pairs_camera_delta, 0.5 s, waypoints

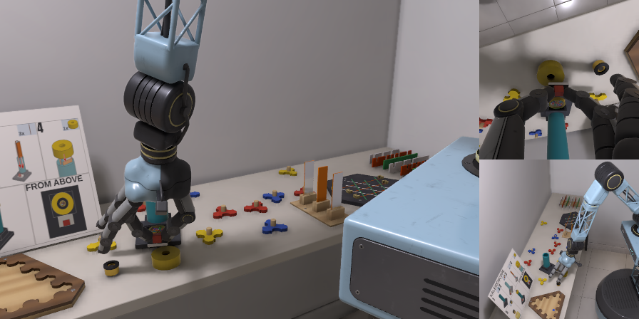R -159 138 768, -13 83 55, -98 -2 -21, 12, tips 0 -19 175, 30 94 177, 0 17 178, -30 103 174. Camera 424, -2 -96 -30

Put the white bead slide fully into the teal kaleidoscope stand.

position x=-8 y=+7 z=+33 rotation rx=-1.1 ry=+0.0 rz=-0.2 grip=-12 thumb thumb_x=+0 thumb_y=+6 thumb_z=-2 index index_x=+0 index_y=+1 index_z=+0 middle middle_x=+0 middle_y=-9 middle_z=-3 ring ring_x=+0 ring_y=+5 ring_z=-3
